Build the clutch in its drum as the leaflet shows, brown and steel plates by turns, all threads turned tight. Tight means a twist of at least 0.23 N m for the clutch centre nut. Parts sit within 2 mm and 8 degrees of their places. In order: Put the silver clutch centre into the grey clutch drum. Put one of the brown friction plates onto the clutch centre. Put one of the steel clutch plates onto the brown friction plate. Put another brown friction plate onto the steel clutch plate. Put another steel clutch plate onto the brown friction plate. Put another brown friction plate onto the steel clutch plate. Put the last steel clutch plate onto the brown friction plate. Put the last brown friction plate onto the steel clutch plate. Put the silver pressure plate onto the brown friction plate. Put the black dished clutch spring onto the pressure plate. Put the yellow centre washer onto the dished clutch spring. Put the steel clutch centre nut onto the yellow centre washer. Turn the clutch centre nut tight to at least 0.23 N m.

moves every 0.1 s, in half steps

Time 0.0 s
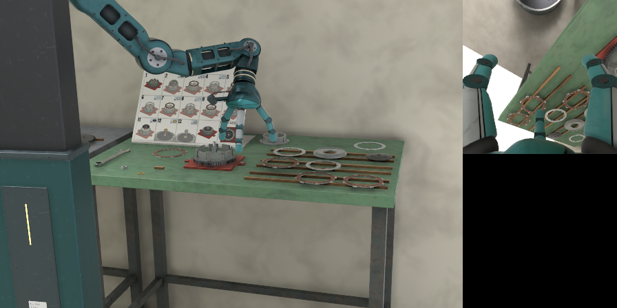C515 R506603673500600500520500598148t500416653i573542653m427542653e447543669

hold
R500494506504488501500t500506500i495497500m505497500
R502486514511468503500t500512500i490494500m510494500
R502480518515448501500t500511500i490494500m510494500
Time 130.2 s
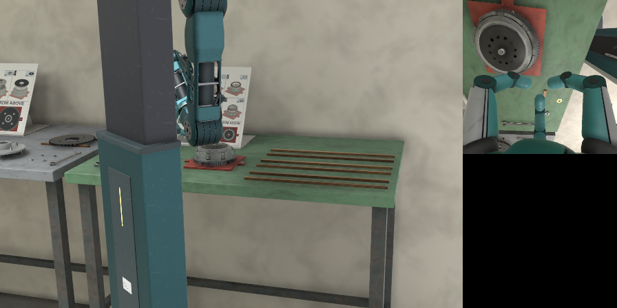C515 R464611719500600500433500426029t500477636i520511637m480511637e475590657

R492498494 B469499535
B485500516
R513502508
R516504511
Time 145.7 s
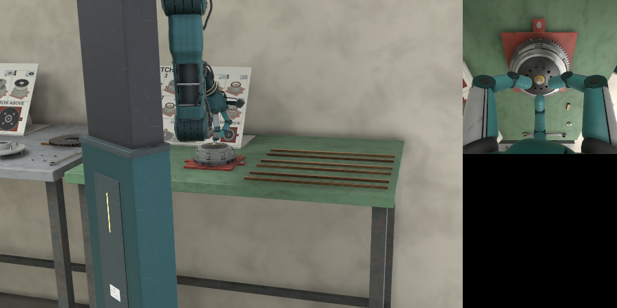C515 R483617735500600500426500433030t500477636i520512636m480512636e471589664

R500476500
R500470500
R500472500
R500484500
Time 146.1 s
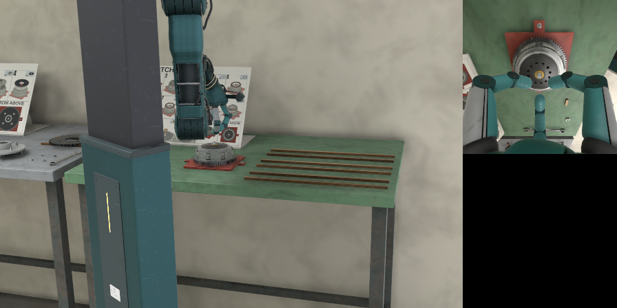C515 R483611735500600501426500433030t500477636i520512636m480512636e471588666

hold
hold
B499500499
B490500492
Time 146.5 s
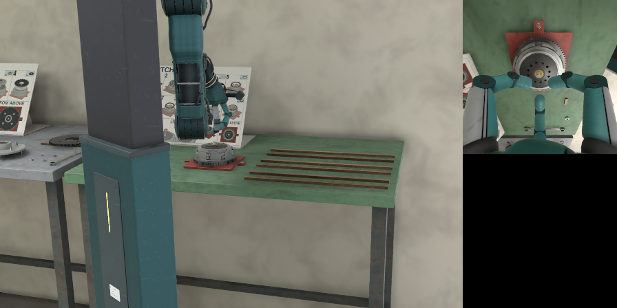C515 R483611734500600500426500433030t500477636i520512636m480512636e470588667

R500498500 B475500480
R498496494499500498500 B462501470
B455501466
B456501468
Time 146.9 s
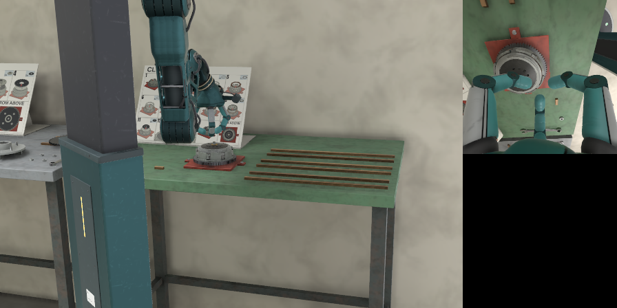C515 R480610720500600500420500441030t500477636i520512636m480512636e462588657

R498500501 B466500474
B483500486
hold
R509506510
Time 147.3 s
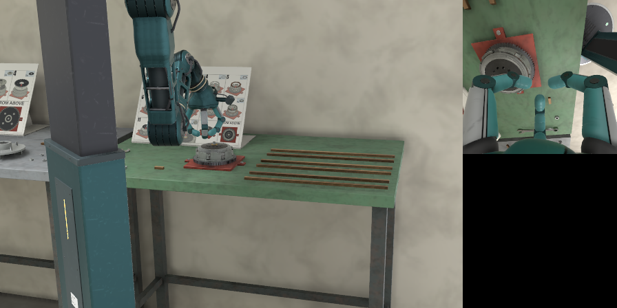C515 R477611716500600500418500443030t500477636i521512636m480512636e456588650

hold
hold
hold
hold
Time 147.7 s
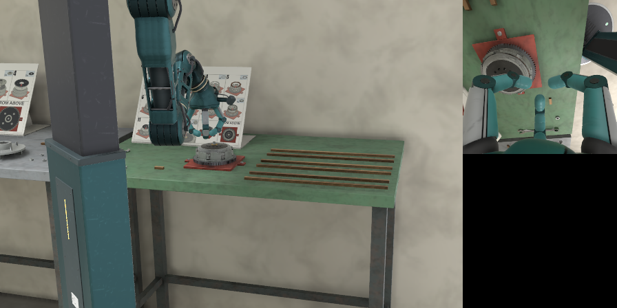C515 R477611716500600500417500444030t500477636i521512636m480512636e456588651

R503500501
hold
hold
hold
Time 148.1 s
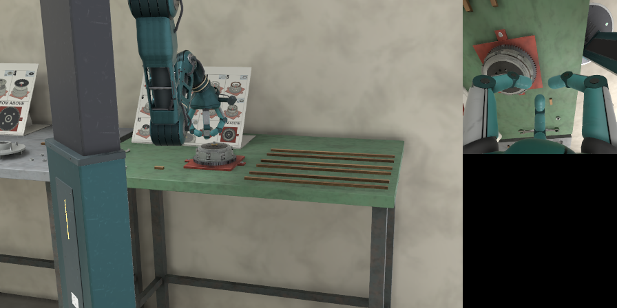C515 R478611716500600500417500444030t500477636i521512636m480512636e456588651

R497492499e500494500
R500480500e500480500
R501466502e500466500
R500452500e501458504
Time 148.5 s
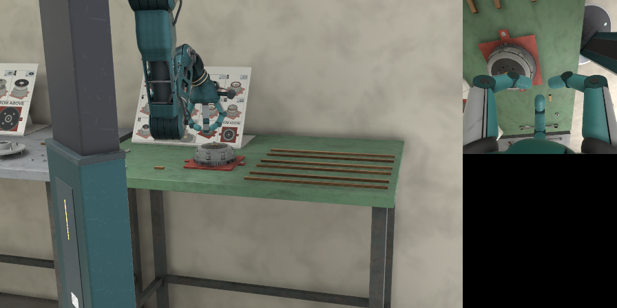C515 R478605716500600500417500444030t500477636i521512636m480512636e456584651

R499448498e500456506
R499452498e501458504
R500460500e500460500
R500462500e500460500
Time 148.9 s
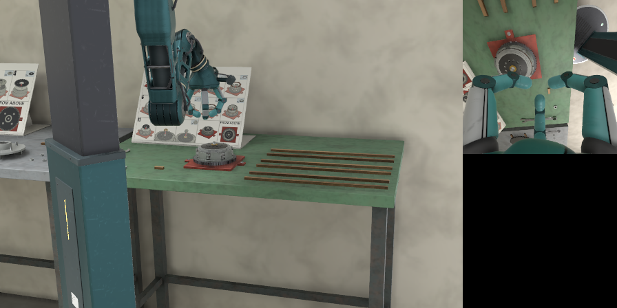C515 R478595716500600500417500444030t500477636i521512636m480512636e456575652

R500464500e499460498
R500474500e499462492
hold
hold
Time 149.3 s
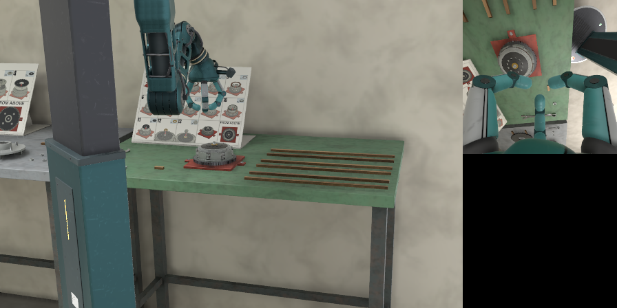C515 R478591716500600500417500444030t500477636i521512636m480512636e456568650

hold
hold
hold
R478506503
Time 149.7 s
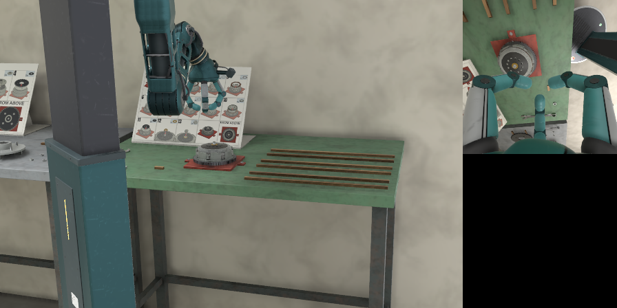C515 R477591716500600500417500444030t500477636i521512636m480512636e456568650

R452516507500498500500
R424526512
R404532515500498500500
R392536517500496500500
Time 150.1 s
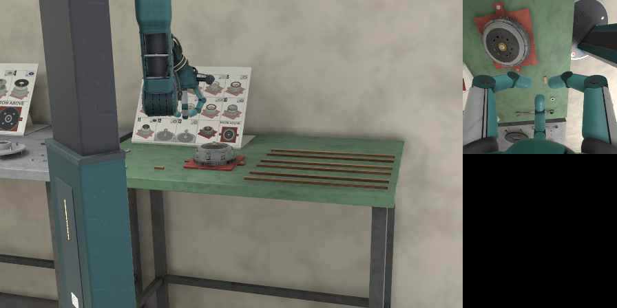C515 R459597719501600500418500442030t500477636i521512636m480512636e452568650

R386538519501496502500
R386538519501496502500
R386536519501496502500
R386538519501496502500
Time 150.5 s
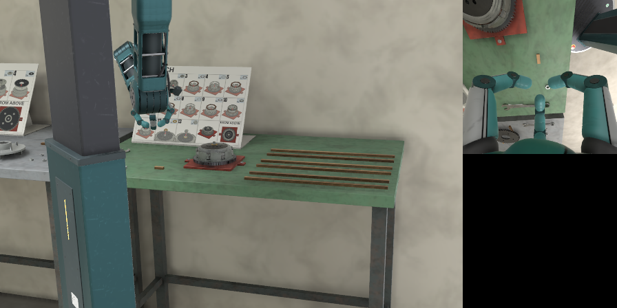C515 R434605723501600500420501440030t500477636i521512636m480512636e445567653

R388540518
R396548515501498502500
R412556514501496502500
R448562509
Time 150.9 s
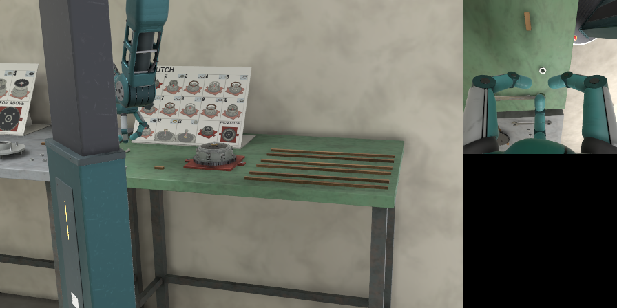C515 R413617726501600500422501438030t500477636i521512636m480512636e435563659

R482566504
R500556500
R502540499
R502522499
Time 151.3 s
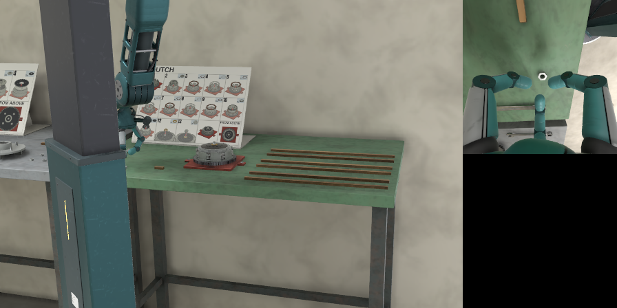C515 R412628726500600500422500438030t500477636i521512636m480512636e434563660

hold
hold
hold
R499522496500488500500
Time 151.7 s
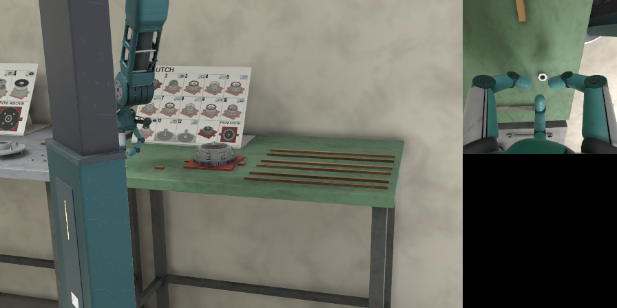C515 R412628727500600500422500437030t500477636i521512636m480512636e434563660

R497544492500476500500
R497546492500480500500
R499536496500488500500
R500520500
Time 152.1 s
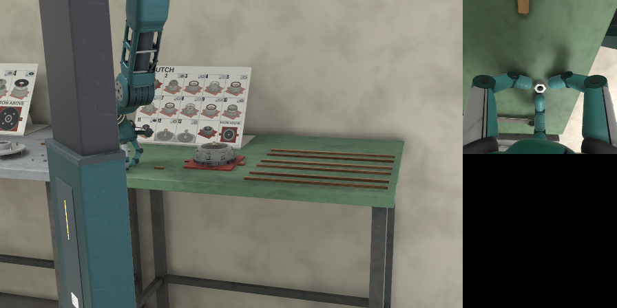C515 R412637725500600500431500427030t500477636i521512636m480512636e435563659

R500506500t500504500i498499500m502499500
Rt500506500i496498500m504498500
hold
Rt500504500i496498500m504498500
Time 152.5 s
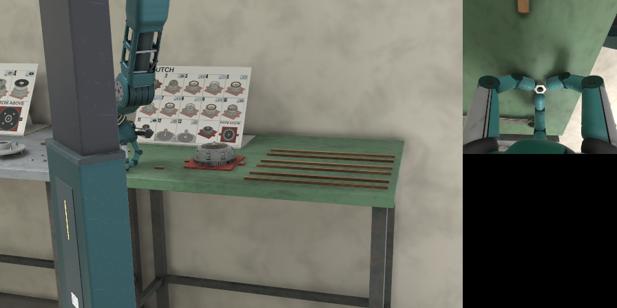C515 R412637725500600500431500427021t500482636i517510636m483510636e435563659

Ri496498500m504498500
Rt500503501i496498501m504498501
Rt500503500i496498500m504498500
Rt500504500i496498500m504498500
Rt500500499i498499498m502499498
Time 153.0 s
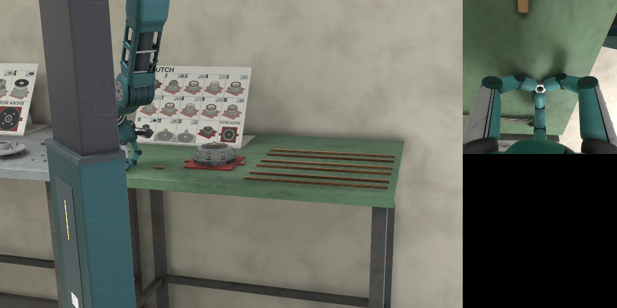C515 R412637725500600500431500427013t500485637i514508637m487508637e435563659

Rt500502498i496498497m504498497
Rt500504497i493496495m507496495
Rt500504497m506496496
Ri494497496
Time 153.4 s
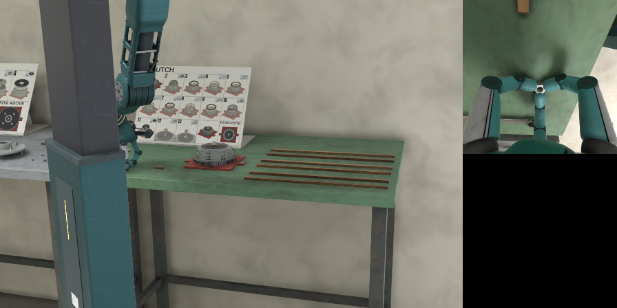C515 R412638725500600500431500427012t500486636i513507636m488507636e435563659

R500496500
R500490500
R500486500
R500482500
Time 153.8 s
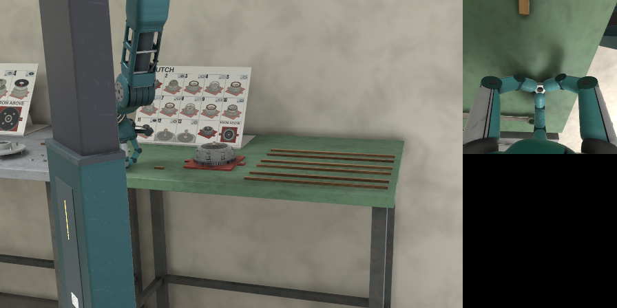C515 R412635725500600500431500428012t500486635i513507636m488507636e435563658

R501466502
R504448501500498500500
R525430505500494500500
R551422506500488500500
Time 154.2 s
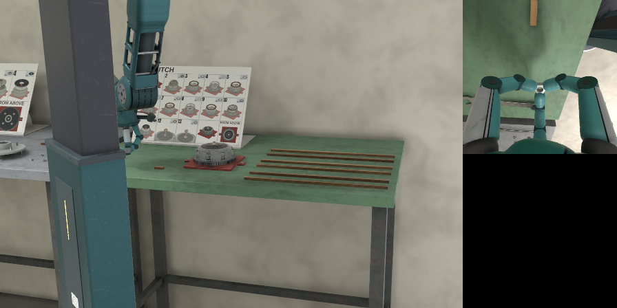C515 R416623726500600500434500425012t500486635i513507636m488507636e437565656

R586444512500486500500
R613472516500484500500
R624490518500484500500
R624496518500484500500
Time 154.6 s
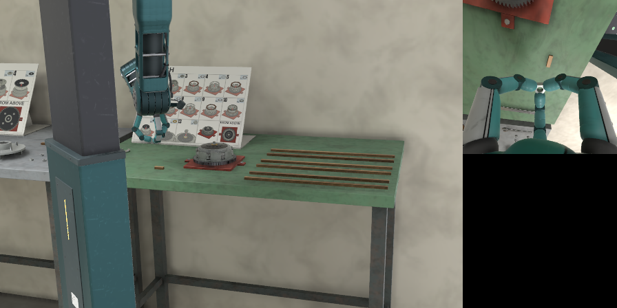C515 R440617729499600500443500418012t500486635i513507636m488507636e446567652

R624500518499484498500
R624500518499484498500
R617500516502486499500
R611500516502486499500
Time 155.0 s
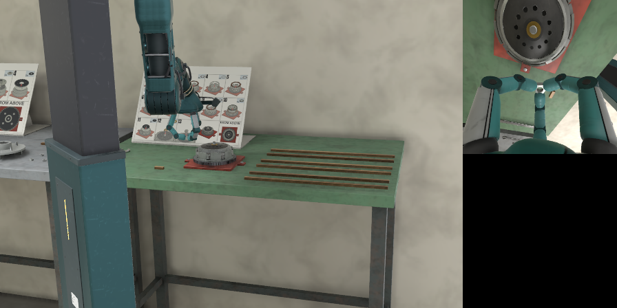C515 R466617733499600500453500412012t500486635i513507636m488507636e454568652

R597502512501488497500
R580502512501490497500
R558504508500492500500
R540506506500494500500
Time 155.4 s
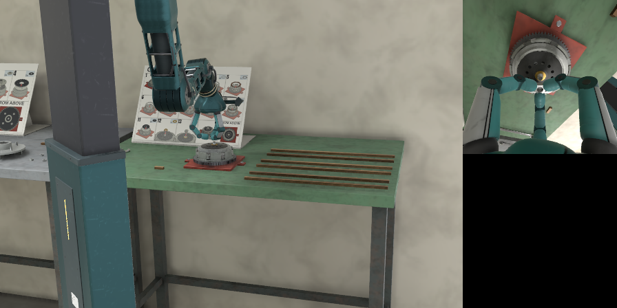C515 R482618735499600500459499409012t500486635i513507636m488507636e459567655

R520504504
hold
hold
R499500498
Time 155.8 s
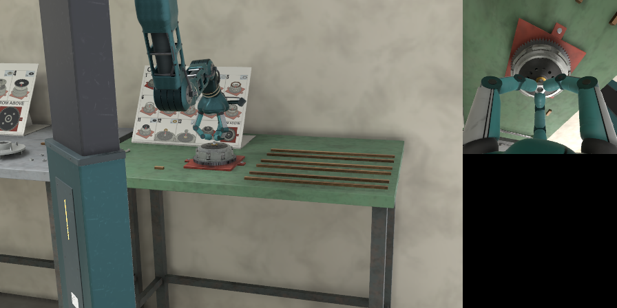C515 R483618735500600500460500408012t500486635i513507636m488507636e460566656

hold
hold
R500502500
R499504498
R497506499
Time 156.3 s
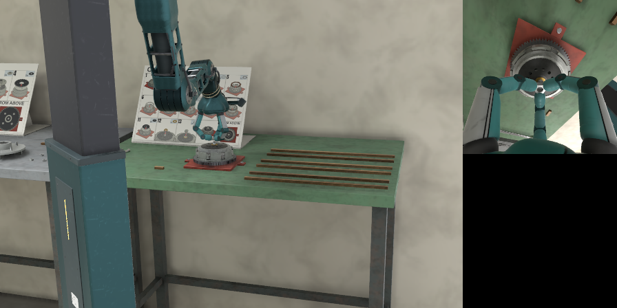C515 R483618735500600500460500408012t500486635i513507636m488507636e460566655

R498506501
R500506500
R500506500
R500506500
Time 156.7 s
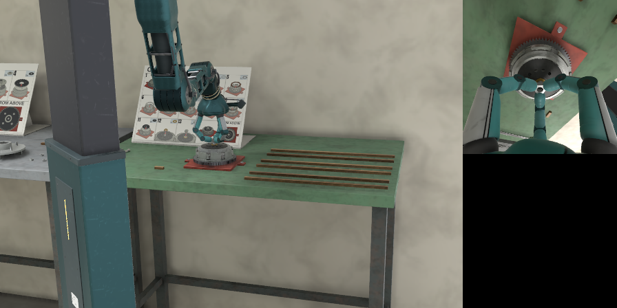C515 R483620735500600500460500408012t500486635i513507636m488507636e460566655

R500504500
R500504500
hold
R500502500
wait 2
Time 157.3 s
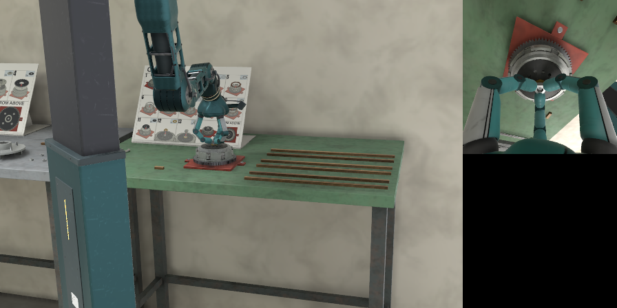C515 R483621735500600500460500408012t500486635i513507635m488507636e460566655

R500502500500544500500t500502499m505496496
R500502500499588498500
R500500500499604498500
R500500500500606500500
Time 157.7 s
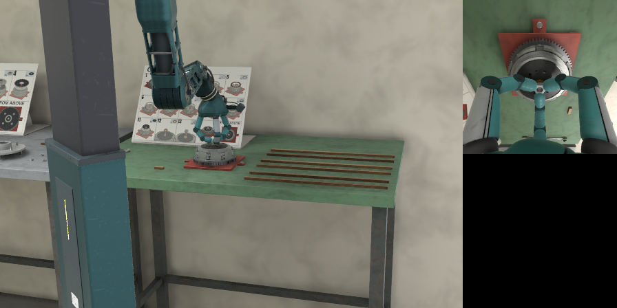C515 R483621735500600500420500440012t500485635i513507635m488507635e458565659

R500502500500606500500t500504498i495496496m506496495
R500500500500604500500i495496496m506495495
R500500500500604500500i495496497m506495496
R499500503500604500500i494496496m506495495
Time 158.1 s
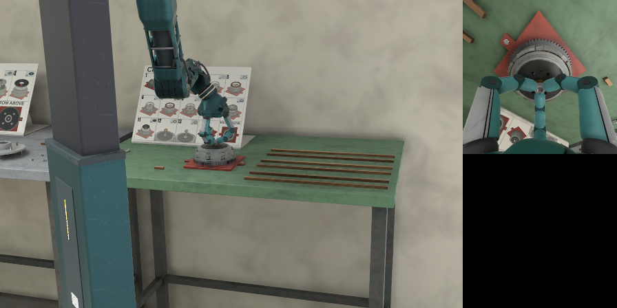C515 R483621735500600501401500516012t500485635i513507635m488507635e458560672

R499500503498604501500i494496496m506495495
R500500500498596501500i494496496m506495496
R500500500498560501500
hold
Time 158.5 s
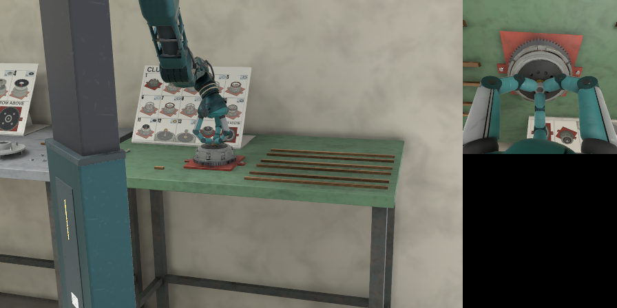C515 R483621735500600500431500572012t500485635i513507635m488507635e461551683

R500500500500502500500i494495496m506495496
Ri495496496m506495496
Rt500503499i496497498m504496497
Rt500501499i499499499m502499499
Rt500499500i501500500m499500500
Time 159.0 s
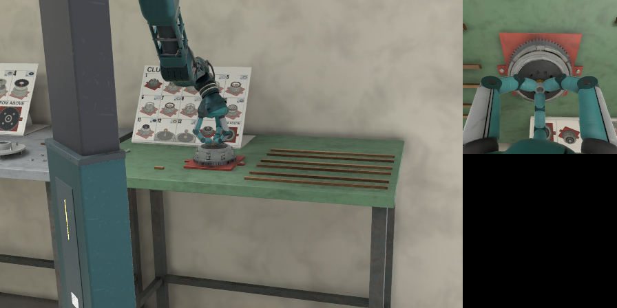C515 R483621735500600500432500573014t500484636i514508636m487508636e461551684

Rt500498500
Rt500498500i501501500m498501500
Rt500497500i502501500m498501500
Ri503502500m497502500
Rt500498500i502501500
R500500500500494500500
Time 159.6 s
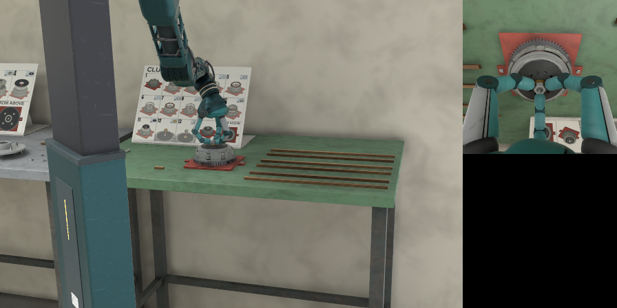C515 R483621735500600500431500572021t500481636i516509636m484509636e461551684

R500500500500458500500i501501501m499501501
R500500500500418500500t500499501
R499500498500398500500
R499498498502396499500
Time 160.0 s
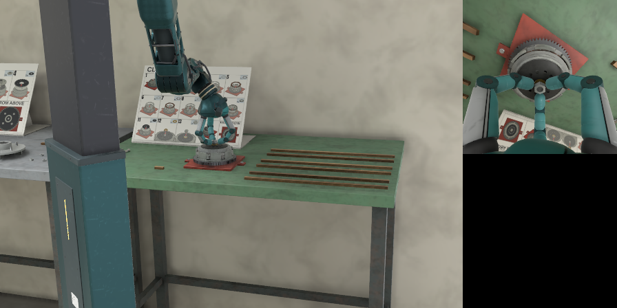C515 R483621735500600500402500520023t500480636i517510636m483510636e459557675

R499500498502396499500
R499500498500396500500
R501500497500396500500
R502502499500396500500t500503500i498499500m502499500
